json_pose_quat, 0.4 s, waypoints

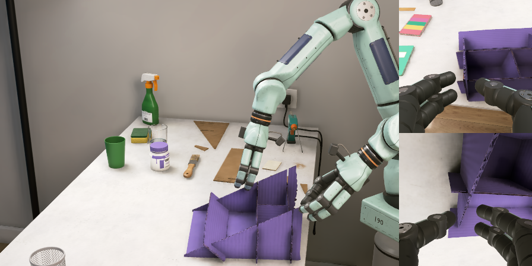R 513 -420 867, 33 2 -94, 54 82 20, 30, tips 0 -26 176, 15 26 178, -15 26 178. L 530 -117 920, 57 -42 -70, -59 -81 0, 28, tips 0 26 177, 15 -24 178, -15 -24 178. Camera 1435 824 1593, -49 -80 -35, -85 53 -1
{"right": {"position": [0.513, -0.420, 0.867], "rotation": [0.157, 0.296, 0.941, 0.058], "gripper": 0.030, "thumb": [0.000, -0.026, 0.176], "index": [0.015, 0.026, 0.178], "middle": [-0.015, 0.026, 0.178]}, "left": {"position": [0.530, -0.117, 0.920], "rotation": [0.119, 0.878, -0.285, 0.365], "gripper": 0.028, "thumb": [0.000, 0.026, 0.177], "index": [0.015, -0.024, 0.178], "middle": [-0.015, -0.024, 0.178]}}

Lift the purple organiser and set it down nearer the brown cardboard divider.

{"right": {"position": [0.500, -0.410, 0.945], "rotation": [0.155, 0.296, 0.941, 0.058], "gripper": 0.064, "thumb": [0.000, -0.045, 0.176], "index": [0.015, 0.045, 0.178], "middle": [-0.015, 0.045, 0.178]}, "left": {"position": [0.502, -0.096, 0.973], "rotation": [0.118, 0.879, -0.285, 0.363], "gripper": 0.062, "thumb": [0.000, 0.045, 0.177], "index": [0.015, -0.043, 0.178], "middle": [-0.015, -0.043, 0.178]}}
